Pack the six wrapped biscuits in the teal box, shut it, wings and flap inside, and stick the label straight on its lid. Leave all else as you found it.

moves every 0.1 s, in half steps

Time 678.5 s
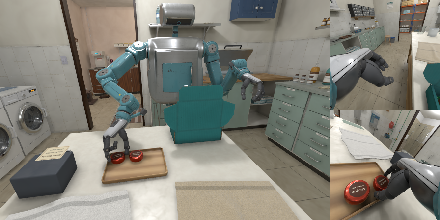C521 R454590369515593465433484428037t516510624i515582626m506544574e420531460 L602552424463578450427508568032t515477625i521430625m504430625e601567518

Rt499504500i500495500
Rt499504500i500495500
Ri500495500
Rt499504500i500494500
Rt499501500i500498500
Rt500506500i501495499m500500499
Rt500511499i501491498m500500497
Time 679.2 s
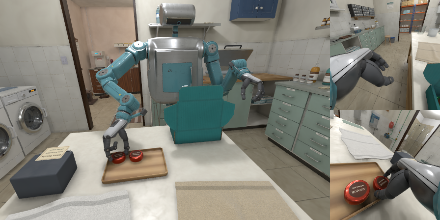C521 R454590369515593465433483428032t516512624i515575625m506544574e420531460 L602552423463578450427509568032t515477625i521430625m504430625e601567518

Rt500513499i501489498
Rm500500497
R498484500t499513498i501488498m500500497e495488497
R498448500m500500497e485474494
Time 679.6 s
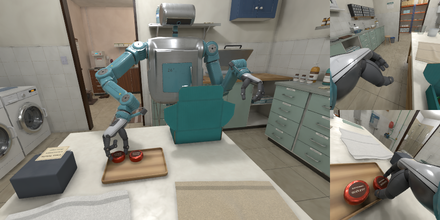C521 R454588369514593465433483428030t515514624i515575625m506544569e420531460 L602552423463579450427509568032t515477625i521430625m504430625e601567518

R508424508498494501500t500513498m500500497e473466500
R525428525500482502500
R539450541500472500500m500500497
R548472549500466500500
